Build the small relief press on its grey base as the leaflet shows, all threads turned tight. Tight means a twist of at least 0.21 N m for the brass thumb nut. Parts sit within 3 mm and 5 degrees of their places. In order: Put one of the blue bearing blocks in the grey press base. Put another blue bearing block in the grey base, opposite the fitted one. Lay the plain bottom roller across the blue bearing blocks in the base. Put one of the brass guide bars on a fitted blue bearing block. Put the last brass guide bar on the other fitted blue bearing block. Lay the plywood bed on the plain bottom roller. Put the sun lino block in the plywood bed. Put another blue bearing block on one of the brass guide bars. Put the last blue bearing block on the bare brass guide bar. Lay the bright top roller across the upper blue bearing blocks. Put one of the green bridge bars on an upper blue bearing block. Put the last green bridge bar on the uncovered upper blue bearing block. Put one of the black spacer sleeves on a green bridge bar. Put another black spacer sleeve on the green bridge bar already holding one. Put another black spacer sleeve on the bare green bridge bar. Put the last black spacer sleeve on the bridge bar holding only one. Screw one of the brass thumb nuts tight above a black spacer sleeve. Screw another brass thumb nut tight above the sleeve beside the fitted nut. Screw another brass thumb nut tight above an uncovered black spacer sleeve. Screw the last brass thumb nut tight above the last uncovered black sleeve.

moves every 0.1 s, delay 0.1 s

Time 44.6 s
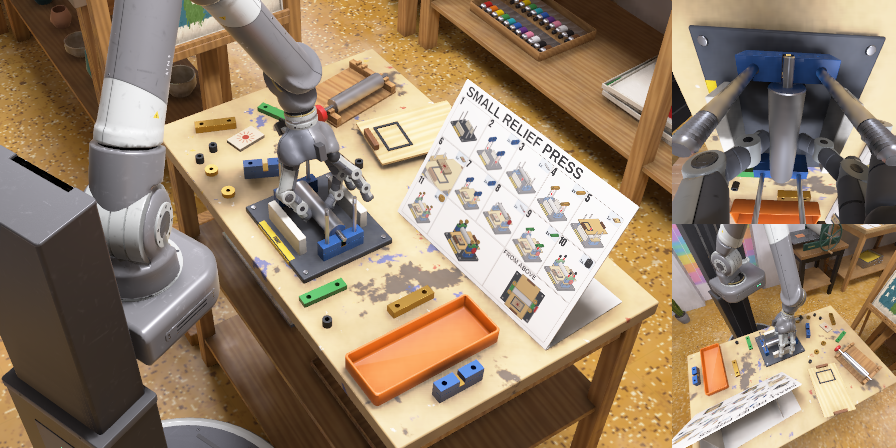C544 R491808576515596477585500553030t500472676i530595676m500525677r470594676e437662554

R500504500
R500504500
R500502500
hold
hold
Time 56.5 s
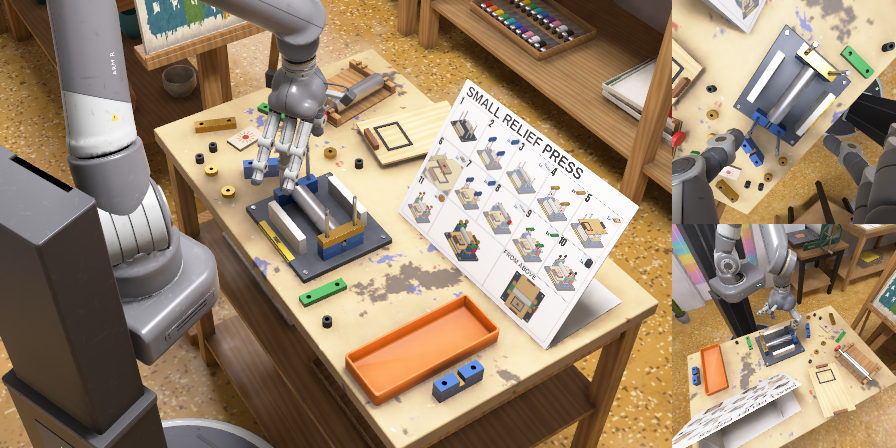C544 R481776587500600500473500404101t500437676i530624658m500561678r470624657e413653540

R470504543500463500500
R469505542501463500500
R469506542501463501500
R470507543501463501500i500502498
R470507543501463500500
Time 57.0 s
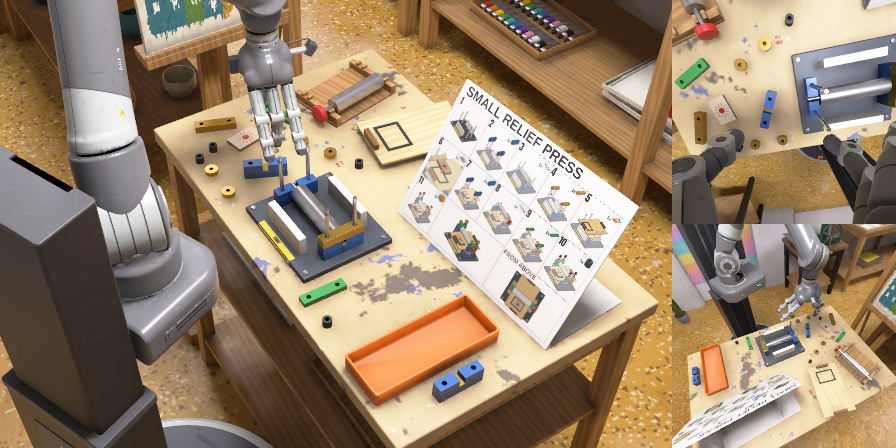C544 R464779611500600499545499411101t500437676i530623658m500561678r470624657e411657547

R470507542501463500500
R470509542501463501500
R471512542501463501500
R471514541501463500500
R471517540501463500500
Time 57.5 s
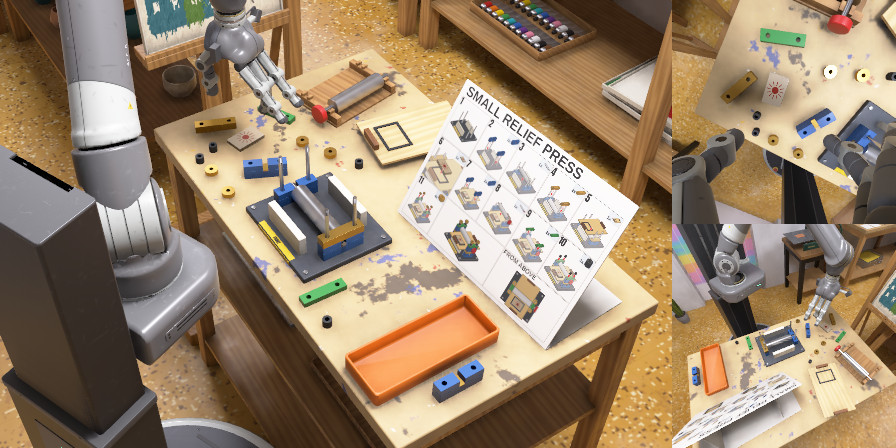C544 R447785635500600499593499464101t500437676i530623659m500561678r470624657e410665559

R473522539501464500500
R476530535501468500500
R479536529501475501500
R487534519501485501500
R495527509502494500500
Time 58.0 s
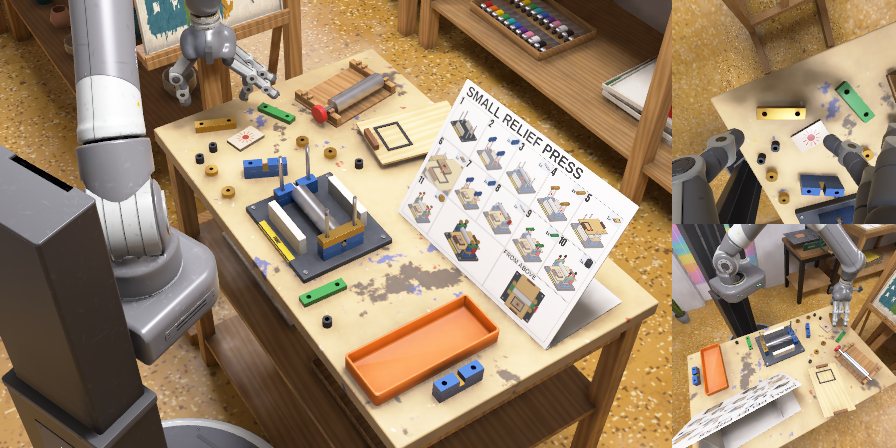C544 R435800651500600499599500516101t500437676i530623659m500561678r470624657e411676571

R500514502
R501504499
hold
hold
R500507500500500500500
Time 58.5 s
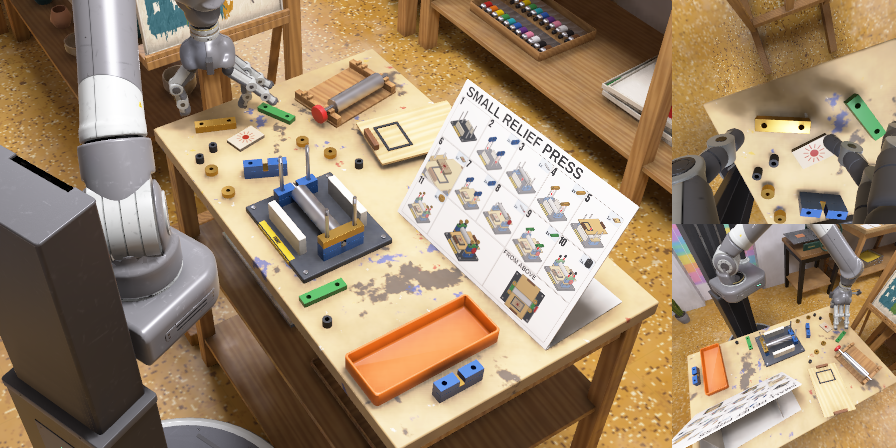C544 R435805652500600500598500519101t500437676i530623659m500561678r470624657e411680574

R500515500
R500521500
R500521500
R501516499
R501511499t500504500i500502498m500495500
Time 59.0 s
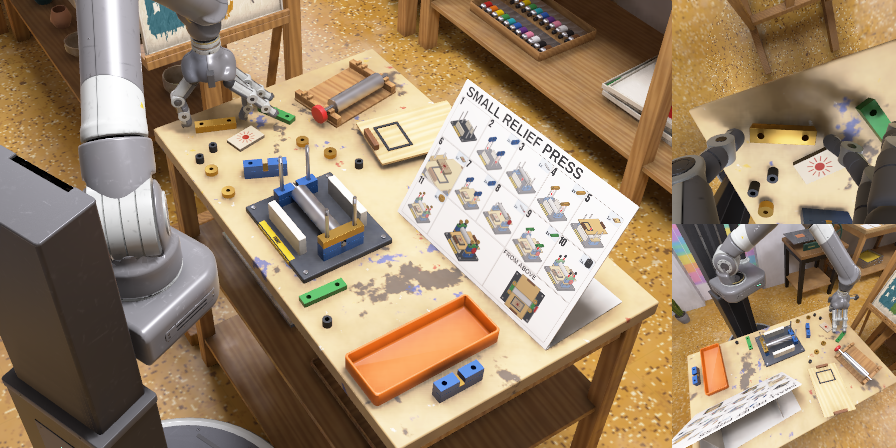C544 R434815652500600500598500519101t500437676i530623659m500561678r470624657e411685578

R500506500t500511500m500487500
Rt500511500
Rt500509500m500495500
Rt500498500m500495500
R501500500t500506500i500499500m500482499r500495504
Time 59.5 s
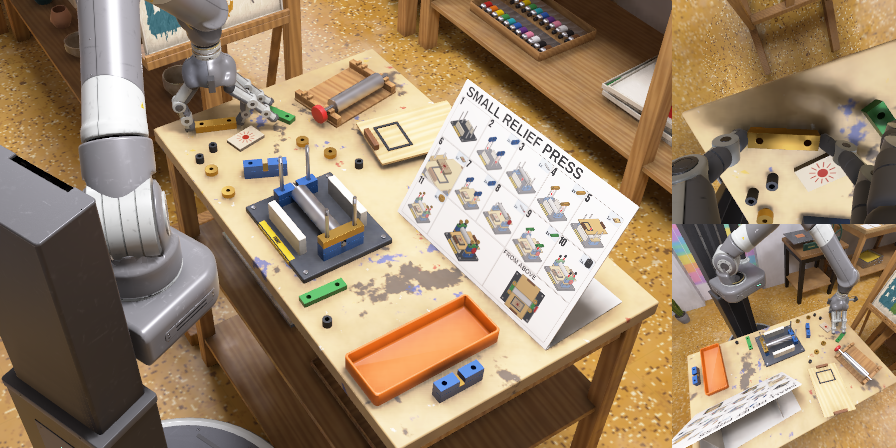C544 R434817652500600500598500519087t500444676i530622659m500554678r470624657e411685579

Rt500514499i500496504m500470496r500493506
R500499499t500518499i500493506m500469495r500492506
R501489498t500522498i500493505m500468494r500492506
R504477494i500493505r500492506
R514469482500498500500i500493505r500492505
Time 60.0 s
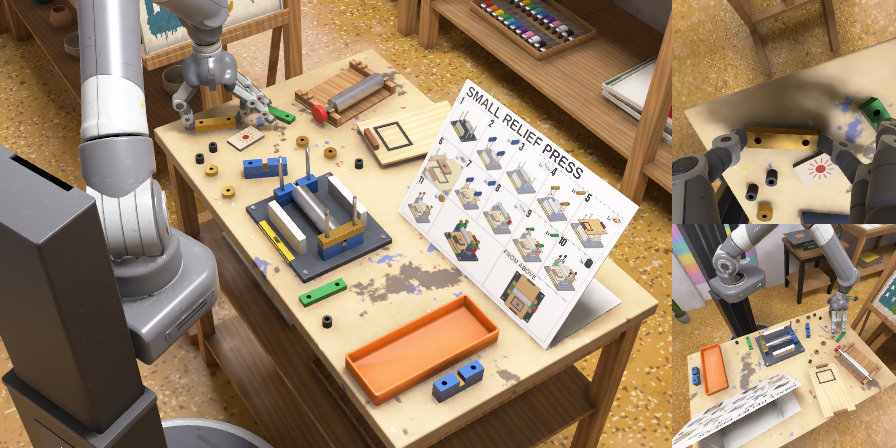C544 R435814652500600500598500519084t500443676i530613666m500550678r470615664e411684578

R524469469500495500500i500493505r500492505
R531471463500493500500i500494504r500492505
R532473460499492500500i500497502r500492505
R533474458499492500500i500501499r500492505
R533475458499492500500i500500499r500491504
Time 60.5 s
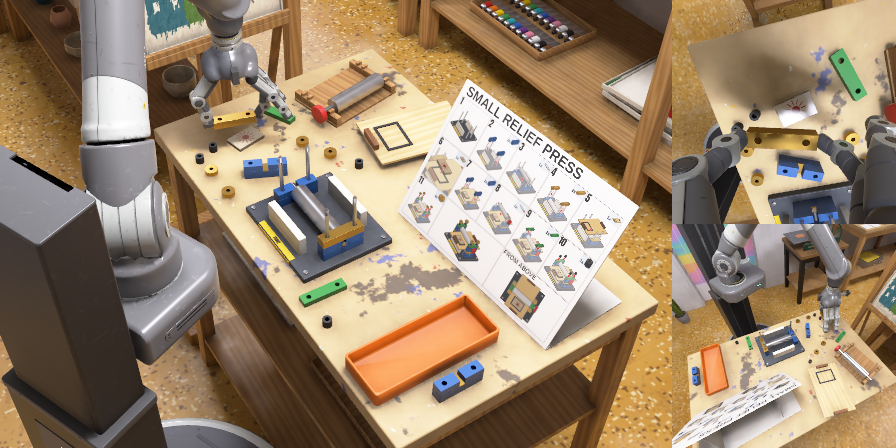C544 R451797631500600501595499532084t500443676i530606672m500550678r470602673e420665560

R533475458499491500500
R533475458499491500500i500496502r500495502
R533476458499492500500i500493504
R533477458498492500500
R533480459498492500500
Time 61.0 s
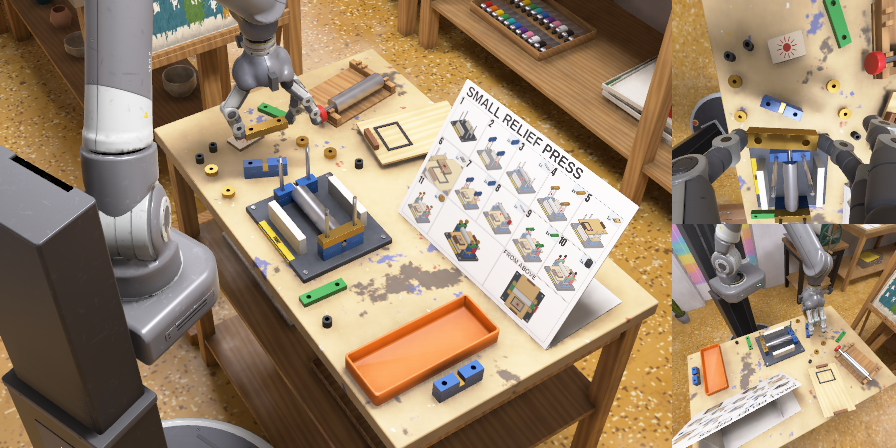C544 R469783608500600501588499547084t500443676i530600674m500550678r470595676e428653541

R531485461499493500500
R523494470
R515501481499499500500
R507503492
R502501498
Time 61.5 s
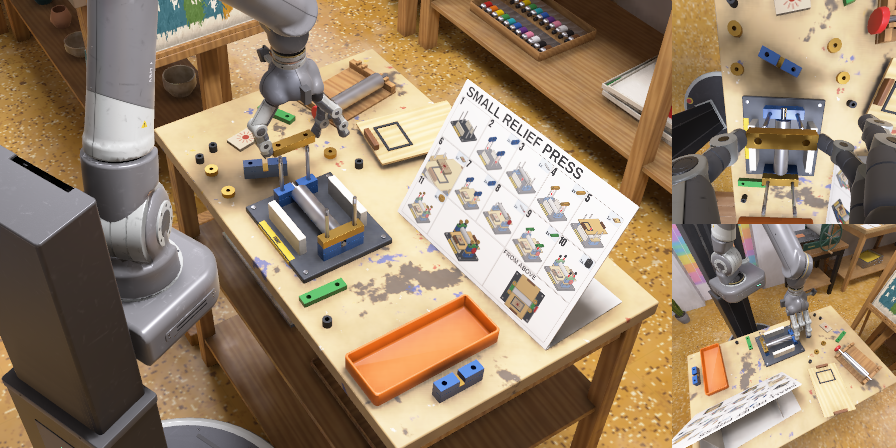C544 R480781594500600500585500553084t500443676i530599675m500550678r470594676e431650533

hold
hold
hold
R500500501500500499500
R500502501
R500504501500500499500
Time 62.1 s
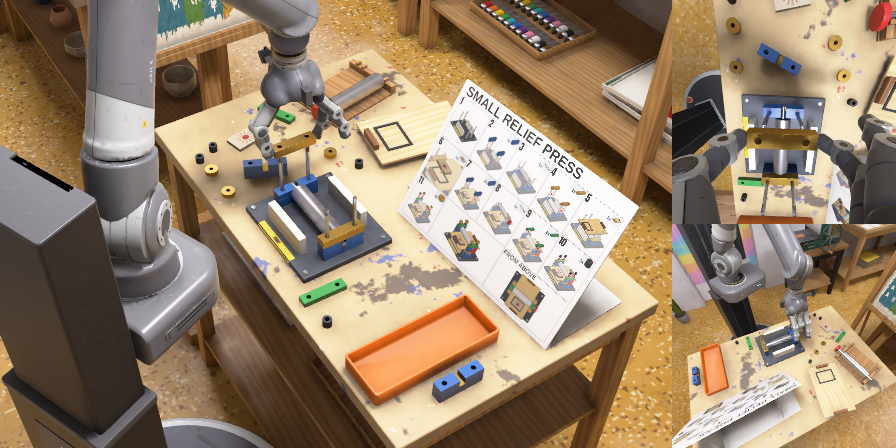C544 R480781594501600500585499553084t500443676i530599675m500550678r470594676e431651533

R500504501
R500504500
R500505499
R500505499
R500504500
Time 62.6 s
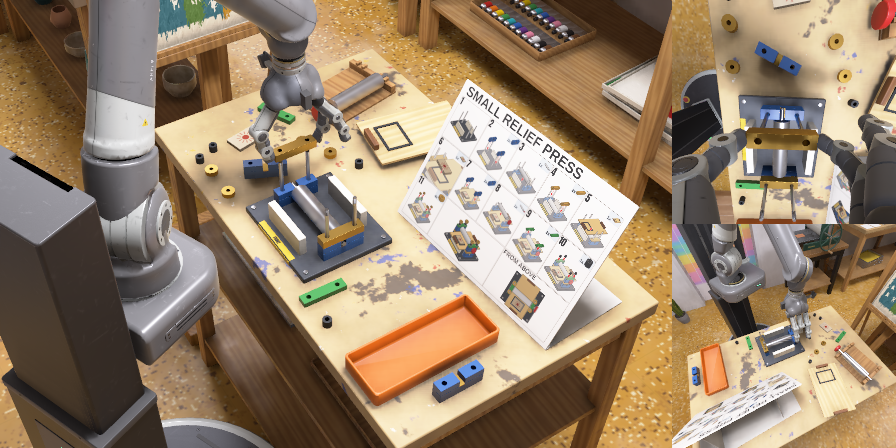C544 R480784594502600500585499553084t500443676i530599675m500550678r470594676e432651536

R500504500
R500505500
R500505500e498502505
hold
R500500500
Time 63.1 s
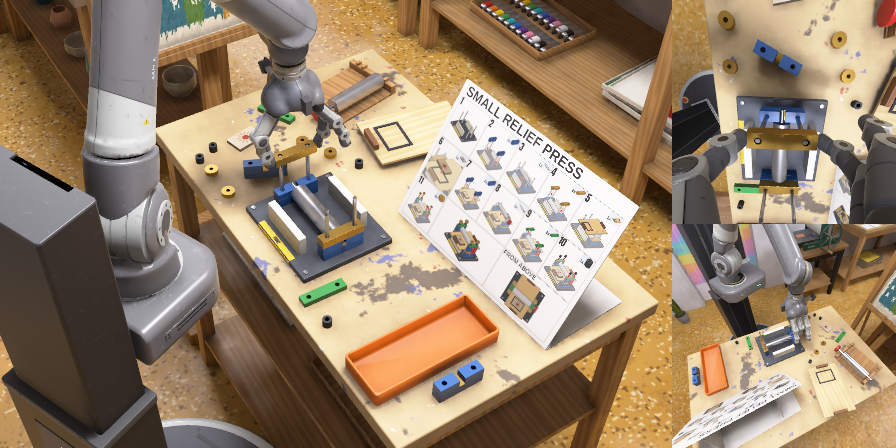C544 R481787594501600500585499553084t500443676i530599675m500550678r470594676e431652538

hold
hold
R500507500
R500515500
R500521500
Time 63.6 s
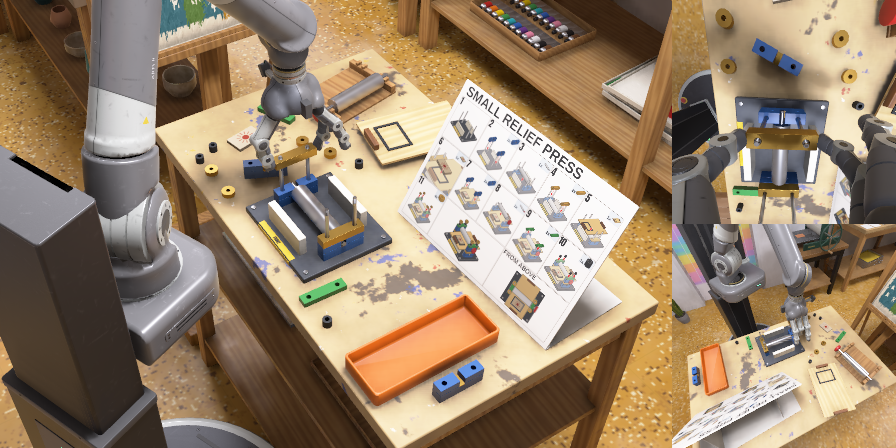C544 R480791594501600500585499553084t500443676i530599675m500550678r470594676e432654540

R500524500
R500525500501500500500
R500522500
R500516499
R500510500
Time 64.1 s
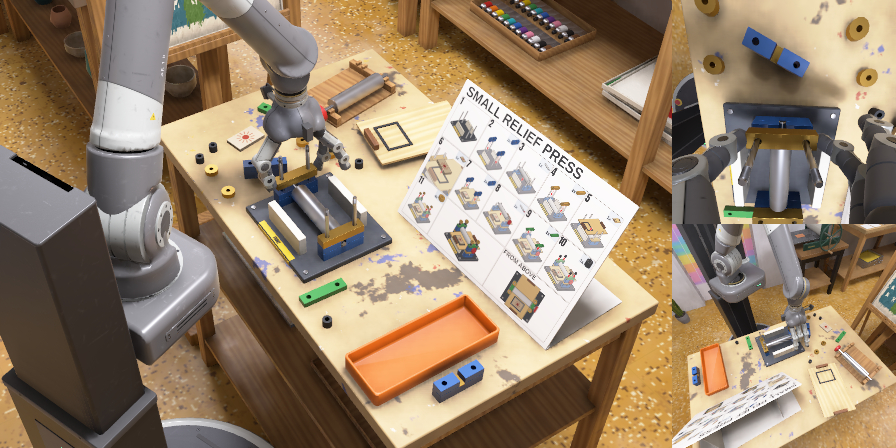C544 R481803594501600500585499553084t500443676i530599675m500550678r470594676e436658548

R500504500
hold
hold
R500501500t500516499i500499500m500475496
Rt500506500m500492499
Rt500499500i500501500m500501500
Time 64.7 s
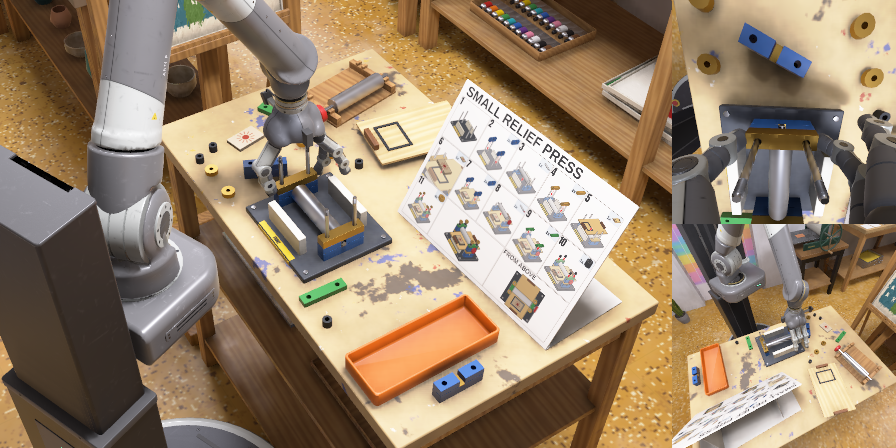C544 R481805594501600501585498553084t500443676i530597675m500550678r470594676e436659549

R500498500t500498500i500501500m500502500
R500488500t500497500m500503500
R500476500t500496501m500504500
R501462501
R503453503t500494500i500512492m500511500r500514493
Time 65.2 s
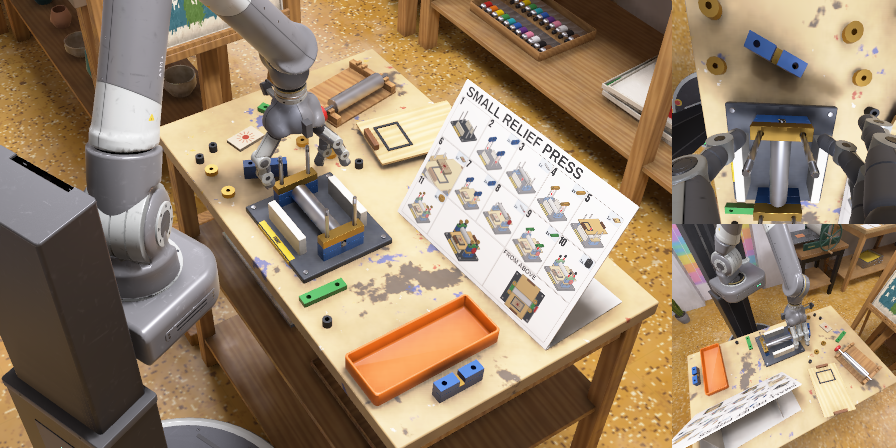C544 R481795594502600501585498553094t500438677i530599675m500555678r470594676e433655542

R507450510t500494499i500515491r500517491
R513452519t500496499i500516490r500517490
R519464528t500499499i500515489r500516489
R522476533i500510492r500514490
R519488529i500508493r500511492
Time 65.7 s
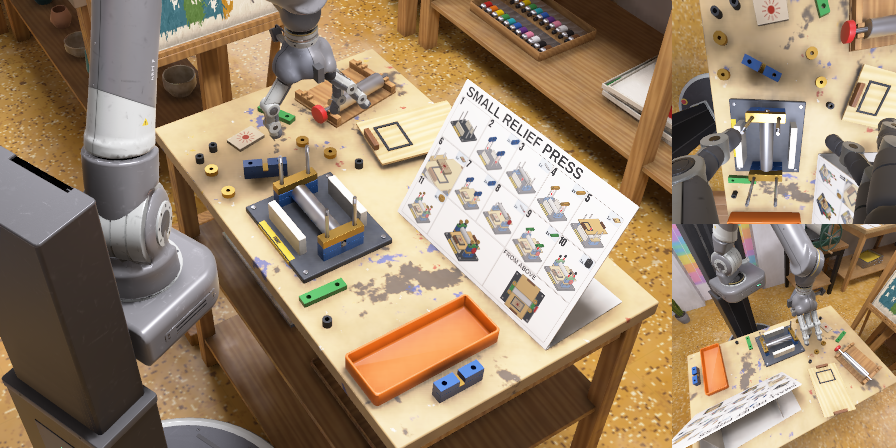C544 R487773604502600501585498553107t500433676i530618663m500564678r470616664e432652537

R514496521t500500499i500505496r500506495
R508499510t500499500
R503500503t500499500
R500500500r500502498
hold
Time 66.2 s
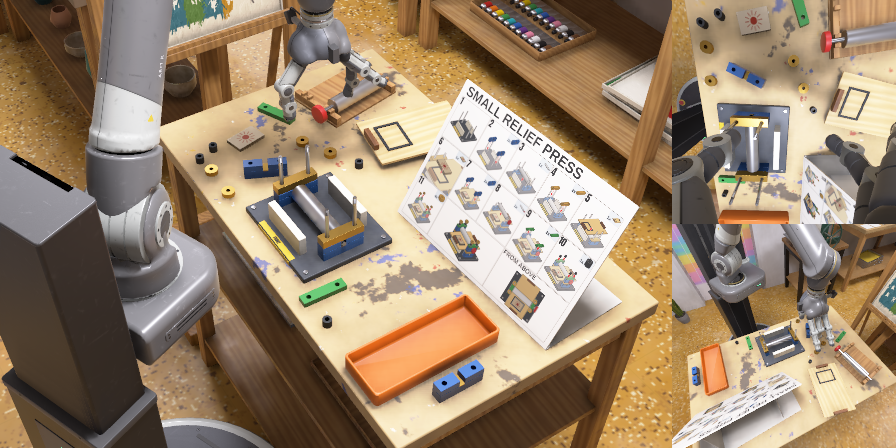C544 R492771611501600500585499553108t500433676i530625657m500564678r470623659e435656545

B499500500
B490500500
B476500500
B462500500
B455500500
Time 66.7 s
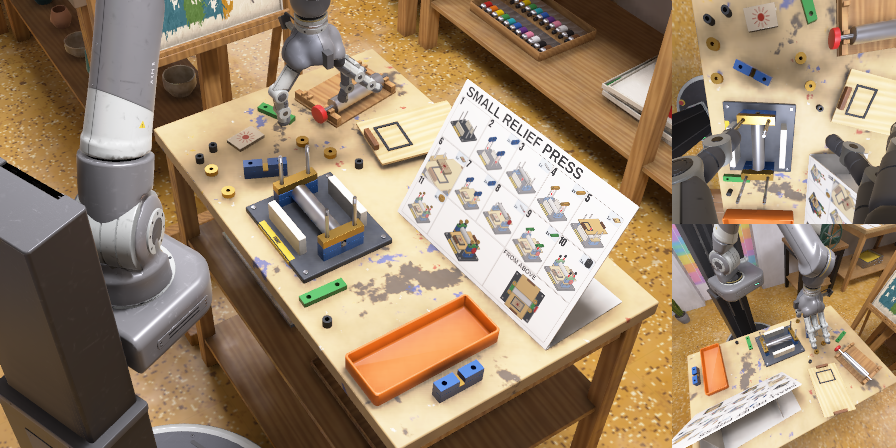C544 R487771604501600500585499553108t500433676i530625657m500564678r470623659e429656537

B457500500
B468500501
B483500501
hold
hold
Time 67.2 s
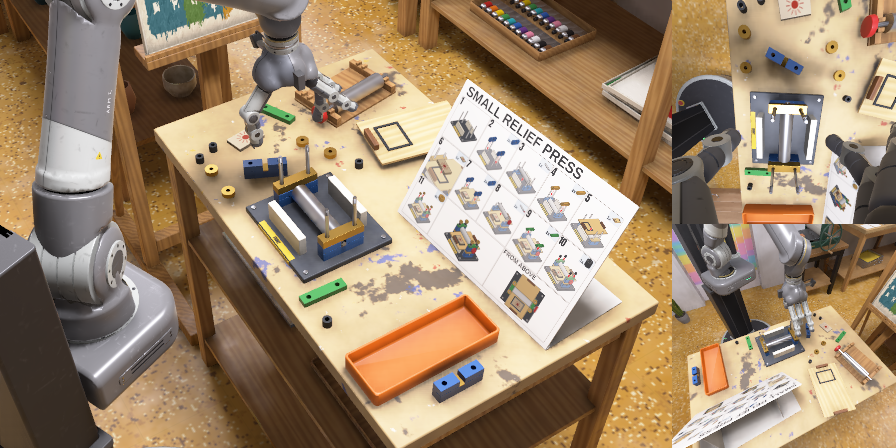C544 R478771592502600501585498553108t500433676i530624657m500564678r470623659e421656525

hold
hold
hold
hold
R502490502
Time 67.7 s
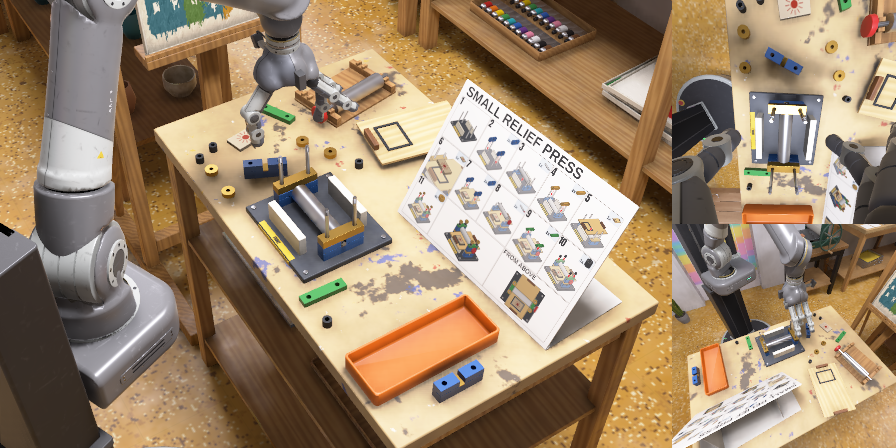C544 R478771592501600500585499553108t500433676i530624657m500564678r470623659e421656525

R504482504t500505500m500496500r500502498
R508489508t500513500m500488500
R512502513500501499500t500512500
R514511516500502497500t500509500m500488500
R514513515500502496500t500505500m500488500
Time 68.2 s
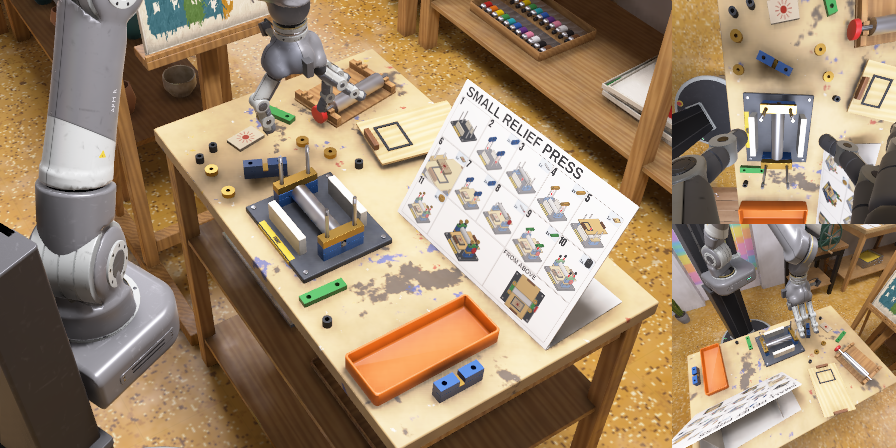C544 R484769598503600500586497551086t500444676i530624657m500553678r470622660e423659529

R514513514501502496500t500504500m500488500
R514513515501502495500t500505500m500488500
R513513515501502495500t500510500m500488500
R512513514501503495500t500512500m500488500
R513513514501503495500t500512500m500488500
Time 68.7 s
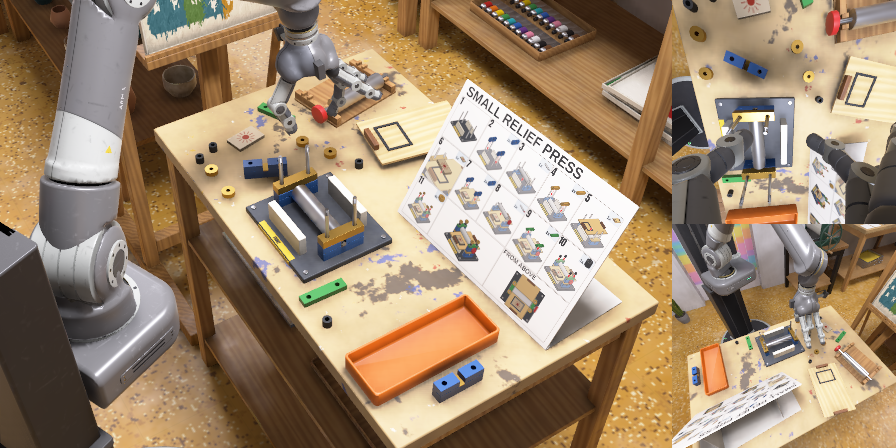C544 R491776606512599500588489547059t500453676i530624657m500535678r470622660e424665538

R513513515501502495500t500512500m500488500
R514513515500502495500t500512500m500495500
R514513514500503495500t500512500m500494500
R514513514501503495500t500512500
R513513514501502495500t500502500m500495499
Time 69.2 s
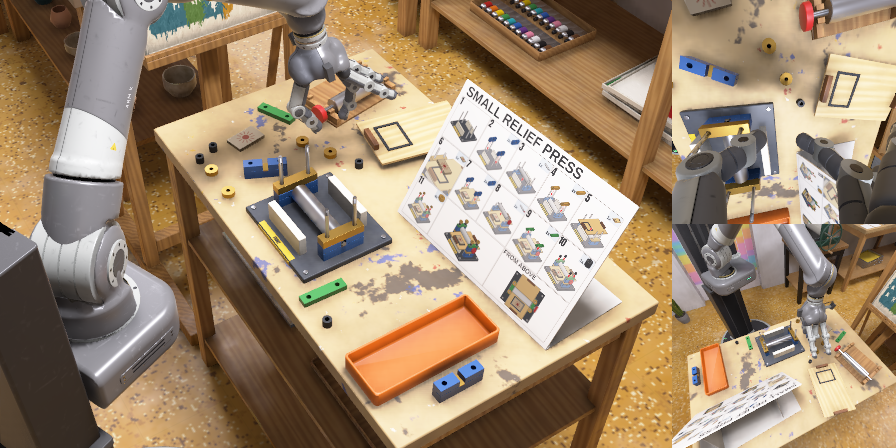C544 R499783613520598500589483543034t500468676i530624657m500525678r470622660e425672546

R513513515500502495500t500507498i500498502m500486496r500500499
R513513515500502495500t500502500i500500499m500499500r500503497
R513514515500502495500t500508498i500498501m500492497r500501499
R513513514501503495500t500501501i500501499m500506502r500505495
R513513514501503495500t500502501i500503497r500503497
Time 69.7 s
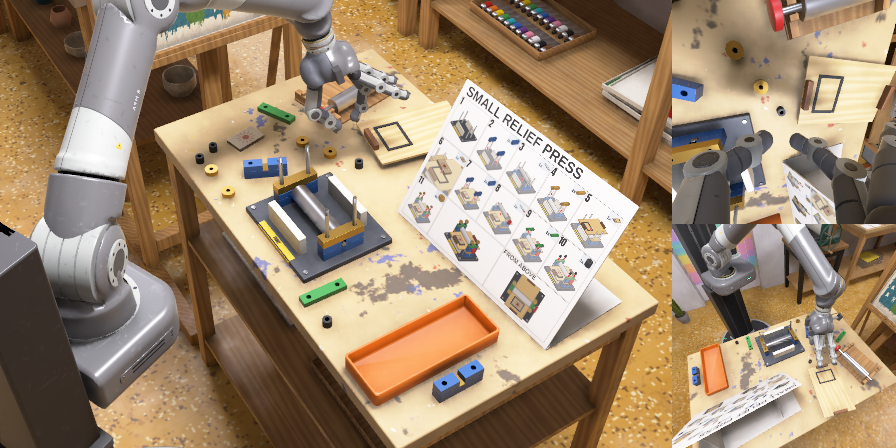C544 R506790621528596498589475539018t500475675i530620661m500516676r470620661e427682555

R513513515500502495500t500500501i500503497r500505496
R513513515500502495500i500505496r500503497
R513513514500502496500i500503497
R512512512500502497500i500503497m500501500r500505496
R511510511500501497500i500505496r500503497
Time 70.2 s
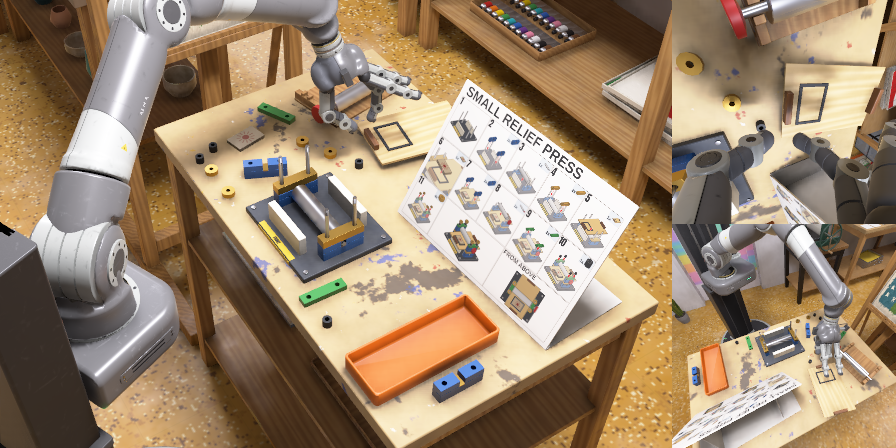C544 R514798630536593496588468534023t500475676i530620661m500521678r470619662e430696564

R510509510i500505496
R508507508501500499500r500505496
R506505506501500499500r500505496
R504504504
R502502503r500504496
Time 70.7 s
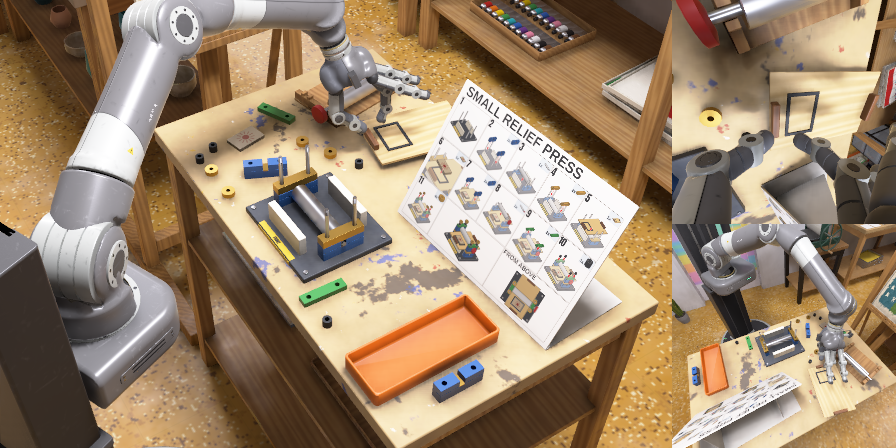C544 R518802634538592496588466534023t500475676i530624657m500522678r470622659e433703566

hold
hold
hold
R500507499
R500515499
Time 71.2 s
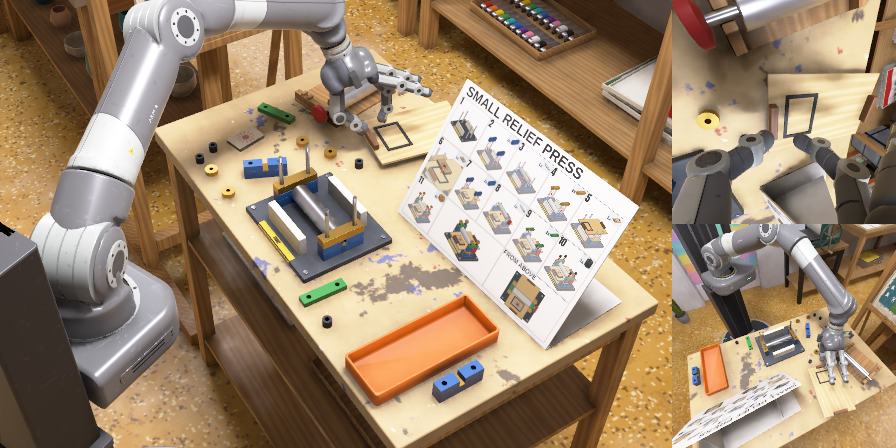C544 R518803635538592496587466534023t500475676i530624657m500522678r470624657e433704567

R500519499
R501519500
R501515500
R500510500t500504500m500496500
R500505500t500505500m500495500
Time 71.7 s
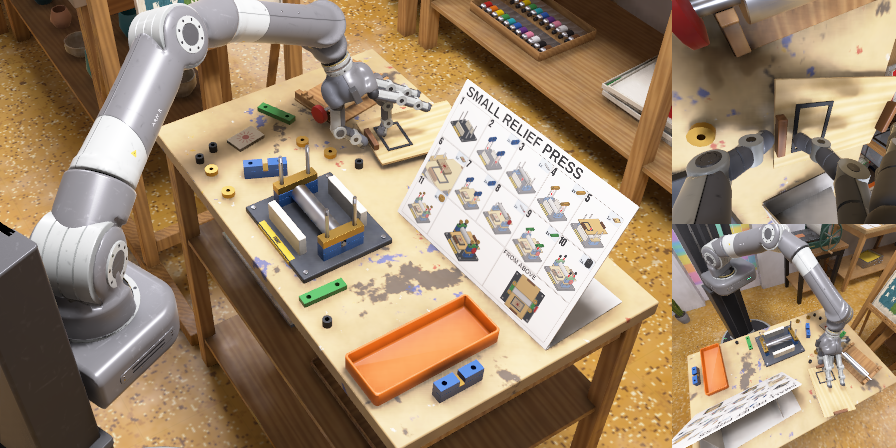C544 R519812634538592496587466534022t500476676i530624657m500522678r470624657e434709568

Rt500505500m500495500
R500501500t500505500m500495500
Rt500500499m500494500
R500502499t500499500
Rm500493499
Rm500492499
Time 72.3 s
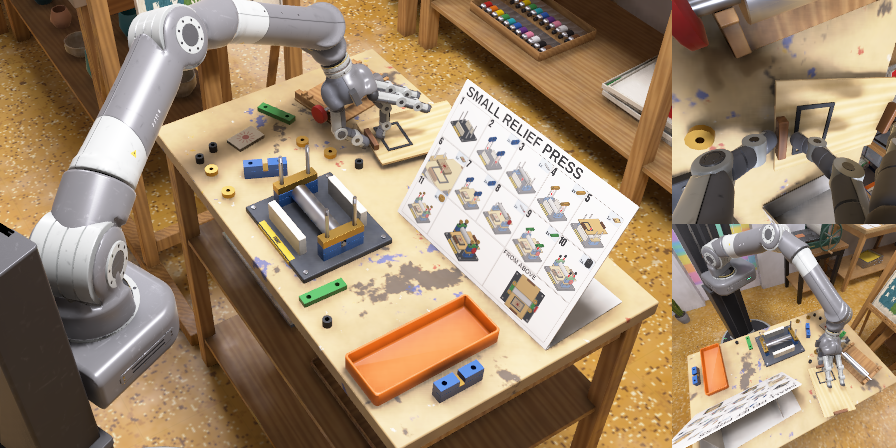C544 R519812634538592497587465534016t500478676i530624657m500517679r470624657e433708568

Rt500501500m500492499
Rm500492499
Rm500491498
Rt500506498m500489495
Rt500516494i500497503m500474488r500495505
R499503499t500525489i500493506m500462478r500493506
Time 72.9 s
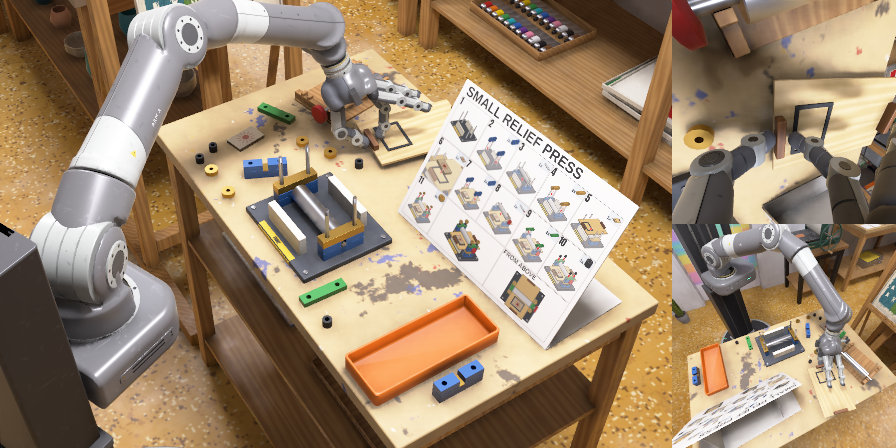C544 R519812634539592497587465534014t500478676i530624657m500515680r470624657e433708568

Rt500526487i500493506m500461476r500493506
Rt500522490i500492506m500468482r500492506
R500500500t500515494i500492506m500475488r500492506
Rt500511496i500492506m500481492r500492506
R500498500i500492505r500492505
